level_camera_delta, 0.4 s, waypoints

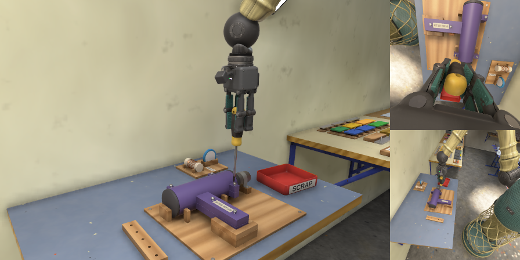R 118 179 767, 3 100 1, -45 0 89, 31. Base. Camera 411, 0 25 97, 100 -1 0

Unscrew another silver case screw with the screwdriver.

R500500497500606500491 B500500500
